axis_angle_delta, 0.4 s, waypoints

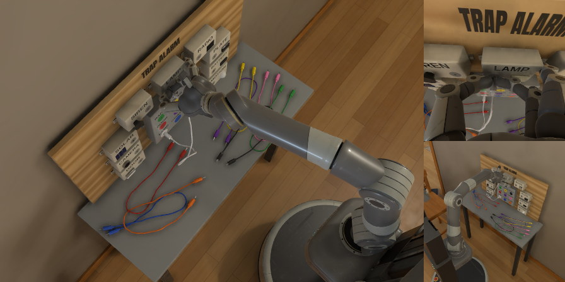R 752 193 348, 81 9 -58, 11 -99 0, 5, tips 0 -16 159, 30 97 175, 0 13 161, -30 95 177. Base. Camera 237 573 1490, 25 -29 -92, -70 -71 3

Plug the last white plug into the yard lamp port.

position: -0.1 0.1 0.0; rotation: -0.30 -0.24 0.92 0.3; gripper: 1.3; thumb: 0.0 -0.5 0.0; index: 0.0 0.1 -0.1; middle: 0.0 0.5 0.0; ring: 0.0 0.0 0.0
base: 0.0 0.0 0.0
